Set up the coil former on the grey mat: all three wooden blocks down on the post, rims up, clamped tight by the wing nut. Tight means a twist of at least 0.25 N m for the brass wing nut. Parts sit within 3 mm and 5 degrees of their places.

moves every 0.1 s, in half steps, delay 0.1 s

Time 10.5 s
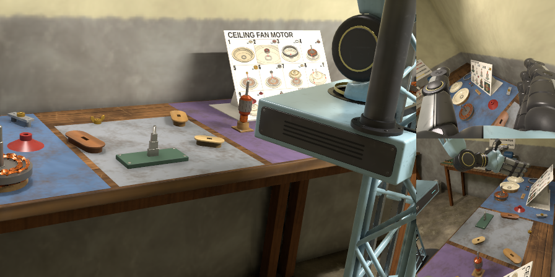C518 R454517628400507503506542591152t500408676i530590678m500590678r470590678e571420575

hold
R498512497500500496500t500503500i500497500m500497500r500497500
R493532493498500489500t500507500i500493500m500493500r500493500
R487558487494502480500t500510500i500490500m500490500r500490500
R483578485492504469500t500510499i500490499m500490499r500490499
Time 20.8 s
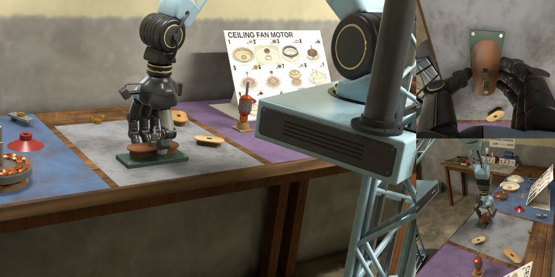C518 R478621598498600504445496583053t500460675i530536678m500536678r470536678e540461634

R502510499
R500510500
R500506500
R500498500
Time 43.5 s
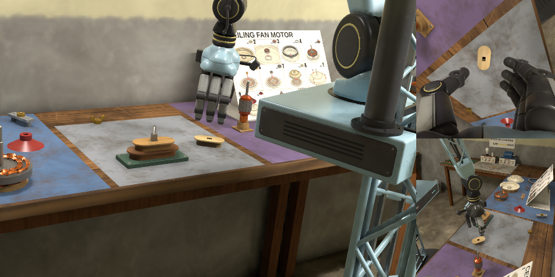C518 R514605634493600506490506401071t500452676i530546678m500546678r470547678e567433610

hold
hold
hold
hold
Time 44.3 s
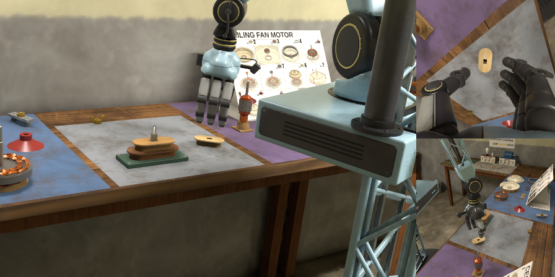C518 R514609634495600504490504401063t500455676i530542678m500542678r470543678e565436614

R496552505491500494500t500505500i500495500m500495500r500494500
R495554503491500494500t500505500i500494500m500494500r500494500
R498550504494500494500t500505500i500494500m500494500r500494500
R501542502496500498500t500505500i500494500m500494500r500494500
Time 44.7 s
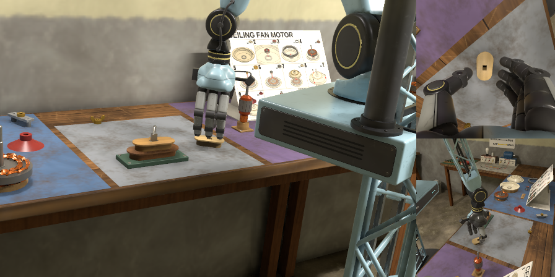C518 R513620635499600498489498401052t500460676i530536678m500536678r470536679e559445625

R500532500t500505500i500494500m500494500r500494500
R500522500t500505500i500494500m500494500r500494500
Rt500505500i500494500m500494500r500494500
Rt500505500i500494500m500494500r500494500
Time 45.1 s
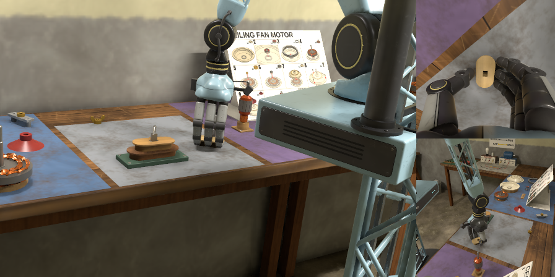C518 R513625635499600498490497401040t500466676i530529678m500529679r470529679e555448628

Rt500500499i500494500m500499500r500494500
Rt500501499i500499499m500498499r500499499
Rt500506499i500498499m500496499r500498499
Rt500511498i500497499m500495499r500497499
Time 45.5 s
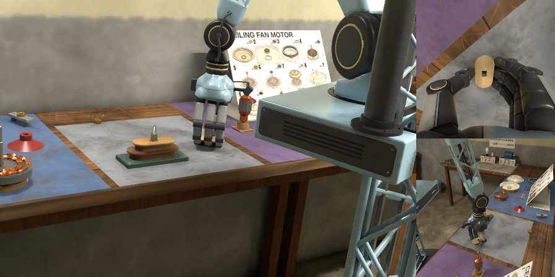C518 R513625635499600498489498401039t500466676i530526678m500528678r470526678e555448628

Rt500513497i500495498m500494498r500495498
Rr500494498
R500498500i500494498m500493498
R500478500
R498454497500496500500
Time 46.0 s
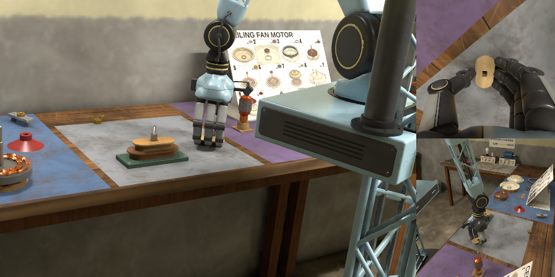C518 R513624635499600498489498401037t500467676i530526678m500527678r470526678e557447627

R490428488500484500500
R477412475500474500500
R460408459500466500500
R445416443500462500500
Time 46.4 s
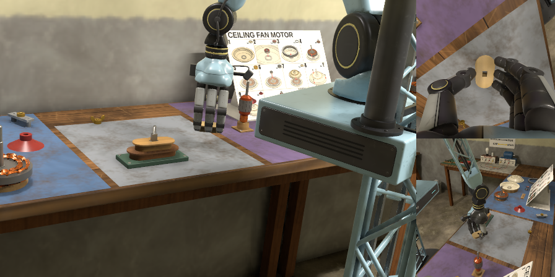C518 R510609632499600498502498400037t500467676i530526678m500527678r470526678e567438619

R429442426500458500500
R420466416498458501500
R416490409497458499500
R417504411497460499500
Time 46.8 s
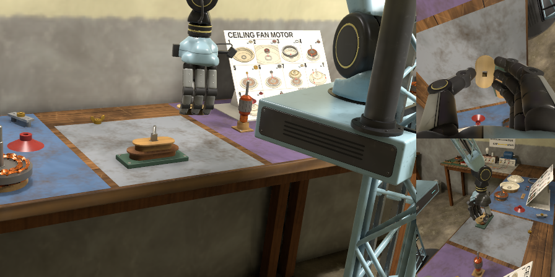C518 R496598616500600499531499405037t500467676i530526678m500527678r470526678e562436614

R424510418498464501500
R436508429498470501500
R455504448498482501500
R469504466498492501500
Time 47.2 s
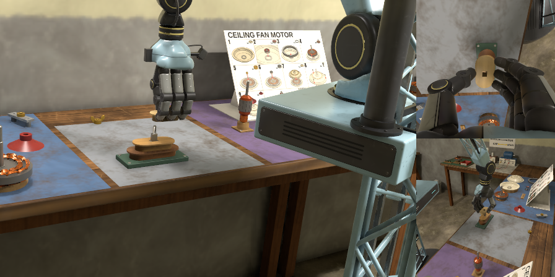C518 R481600600501600498552498415037t500467676i530526678m500527678r470526678e551441614

R485502484
hold
R500500500501500502500
hold
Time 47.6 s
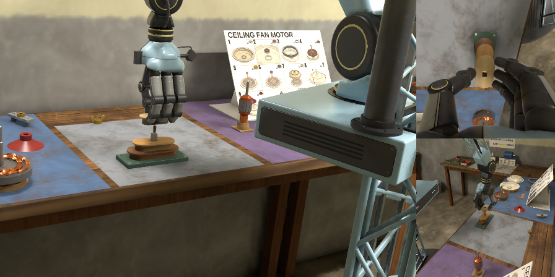C518 R478600597501600498554498416037t500467676i530526678m500527678r470526678e549441614

hold
hold
hold
R500502500
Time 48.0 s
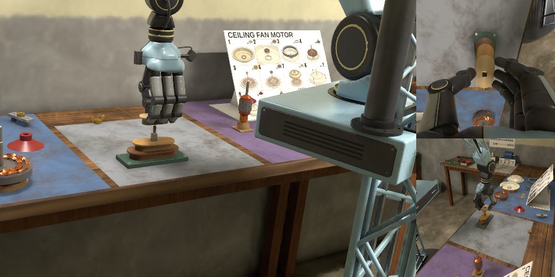C518 R478600597500600498554498416037t500467676i530526678m500527678r470526678e549441613

R499506498503500501500
R499508498
R499510498
R503510501
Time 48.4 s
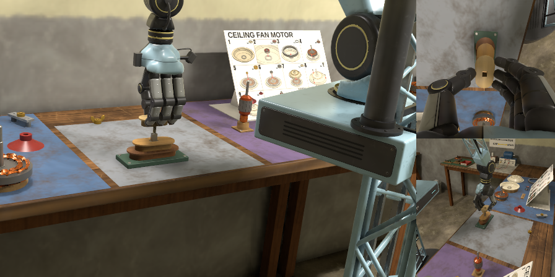C518 R478602597500600499554499416037t500467676i530526678m500527678r470526678e547441613

R503510501
R502510499
R500512500
R500512500
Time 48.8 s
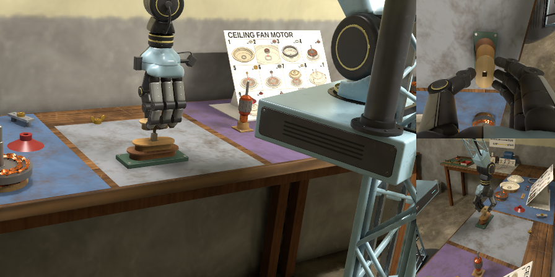C518 R478604597500600499554499416037t500467676i530526678m500527678r470526678e545442613

R500510500
R500510500
R500510500
R500510500
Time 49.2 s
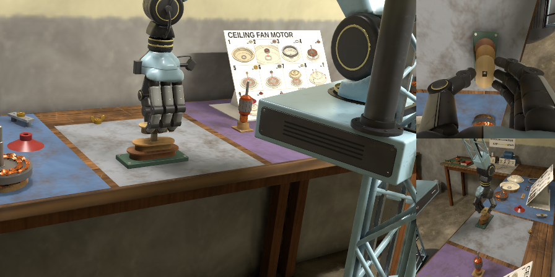C518 R478606597500600499554499416037t500467676i530526678m500527678r470526678e544444614

R500510500
R500510500
R500510500
R500510500
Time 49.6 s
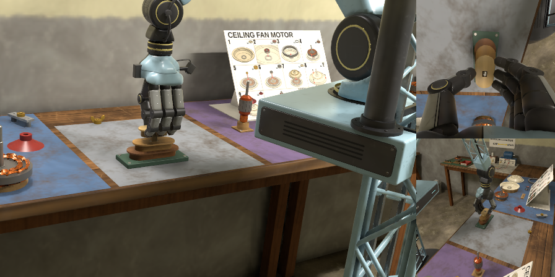C518 R478608597500600499554499416037t500467676i530526678m500527678r470526678e542445614

R500512500
R500512500
R500510500
R502510499
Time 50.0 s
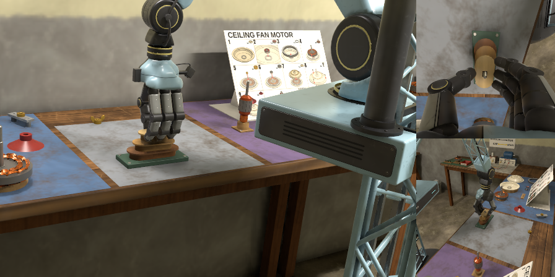C518 R478611597500600499554499416037t500467676i530526678m500527678r470526678e540446615

R502510499
R500508500
R500500500
hold
hold
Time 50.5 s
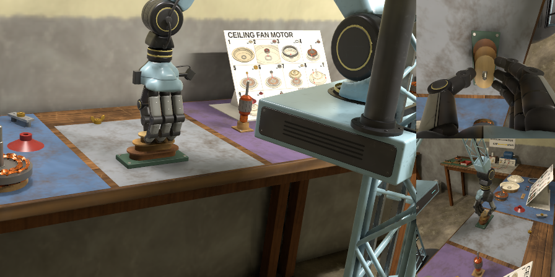C518 R478612597500600499554499416037t500467676i530526678m500527678r470526678e539446615

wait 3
Rt500512497i500496499r500495499
Rt500506500i500504502m500499501r500502501
Rt500489505i500528506m500517505r500532506
Rt500461506i500561501m500540505r500569497
Rt500449502i500585482m500550501r500579486
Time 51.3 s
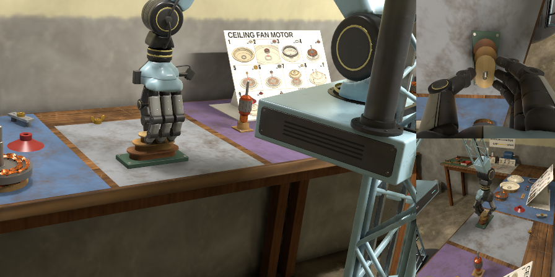C518 R478612597500600499554499416051t500463679i530542683m500537682r470544683e539446615

Rt500454496i500568475m500546495r500559480
Rt500472494m500527494
Rt500486496i500513489m500513496r500516489
Rt500493497i500508493r500511491
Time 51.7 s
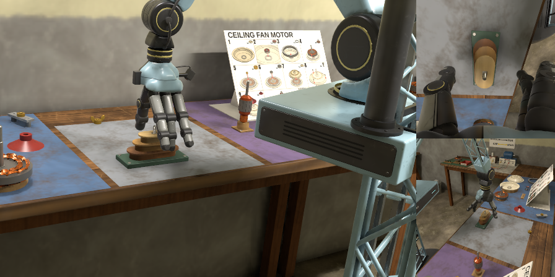C518 R478612597500600499554499416151t500414678i530618663m500588679r470615665e539446615

Rt500496498i500506494m500501499r500508493
R499484503502498499500t500501499m500496500
R497464507503496501500t500505499m500493500
R489442516502486503500t500508500m500491500
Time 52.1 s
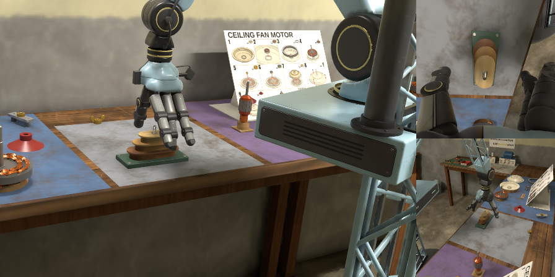C518 R478610597500600500555500416152t500411677i530620661m500587679r470624657e542445614

R482432528504472507500t500510499m500490499
R469442548508456509500t500509499m500490499
R456464561510448512500t500508499m500490499
R449486573512442511500t500506500m500490500
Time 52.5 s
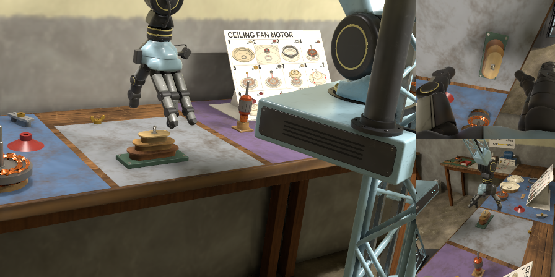C518 R473598604495600504572507431128t500422676i530619662m500574678r470625657e551441616

R447500577515442512500t500506500m500489500
R449506576516442511500t500507500m500489500
R447508577518444510500t500508500m500489500
R448510578520444509500t500508500m500489501
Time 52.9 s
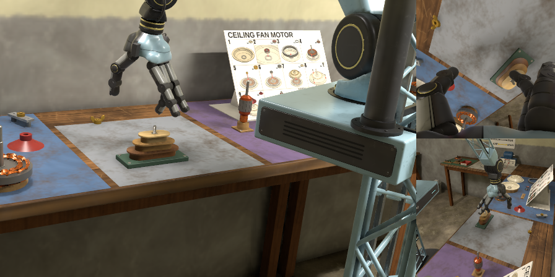C518 R462597620485598510593517468108t500430676i530619662m500561678r470625657e552447625

R448510578520444509500t500508500m500489501
R447510577523444509500t500509500m500495500
R449514576524444508500t500509500m500496500
R447518574526446507500t500509500
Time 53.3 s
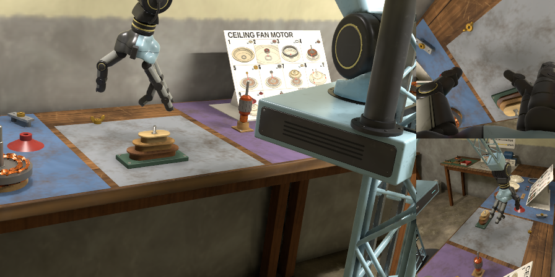C518 R451599636475596516597524510089t500438676i530619662m500550678r470625657e551454633

R449518576527446504500t500509500
R453518571527450504500t500499500i500505496m500496500r500499501
R459518562524458504500t500499500i500505495m500500499r500500501
R466516548518468503500t500502500
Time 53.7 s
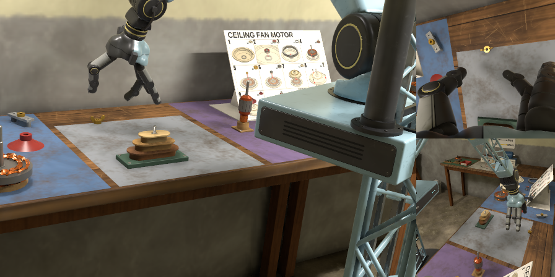C518 R441603651466592521585520549080t500445676i530620661m500548678r470624657e549461639

R475512535513480501500m500501500
R483506522508490502500t500504499
Rt500502499m500496500
Rt500500499m500499500r500501499
